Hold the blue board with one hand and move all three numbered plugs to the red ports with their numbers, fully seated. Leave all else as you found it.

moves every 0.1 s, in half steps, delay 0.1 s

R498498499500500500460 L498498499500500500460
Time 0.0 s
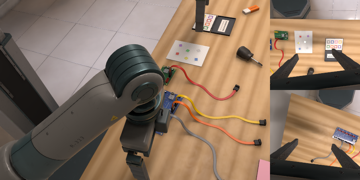C552 R487636312500600500527500596128e412599285 L532640430500600500527500596128e478582495

R499498502500500500460 L494498494498504499460
R498498506500502500460e506492496 L487498481493512496460
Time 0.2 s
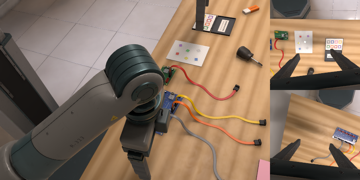C552 R487636312500600500527500596095e412599285 L532640430500600500527500596102e478582495

R500500513500502500460e508490494 L480498466487524494460
R502502520500504500460e510488495 L472498452482534490460
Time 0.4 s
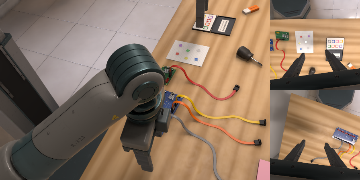C552 R488637312500600500527500596058e413599285 L531640428501600498530502595062e477583495

R503504528500506500474e516488497 L466498444479540489460
R505504535500506500500e520486498 L464498439477544488463
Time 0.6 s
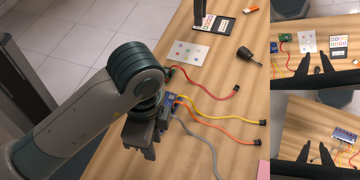C552 R488637314500600500528500596022e413598284 L529640424503600493540505591022e476583497

R507506542500508500500e522484497 L464498437476544490500
R507506547501508498500e526480498 L464496437476544490500
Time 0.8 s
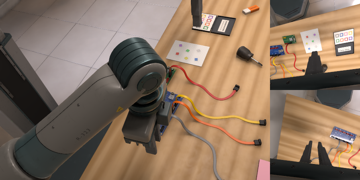C552 R488637317500600500530500595021e414597284 L526640419505599486551510585000e475585498

R507508549500510500500e527480501 L466496438476544490500
R509506549501510498500e528480503 L464496437477544488500
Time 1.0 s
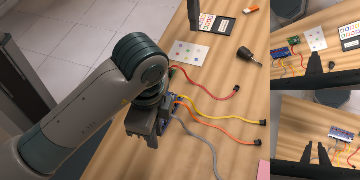C552 R489638321500600499533501594021e416596284 L523640414506597479562513577000e473586499

R506508551502510501500e530480504 L464498437477544488500
R509508549503508499500e530478504 L465498435475544487500
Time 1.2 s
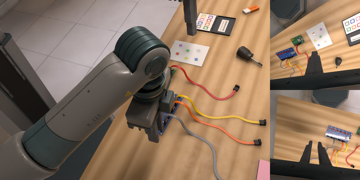C552 R490639325500600499535501593021e418594284 L521640409506596472572516568000e472587500

R507510549502508501500e530478504 L465498435475544487500
R509510547501510498500e532478506 L464498437476544490500
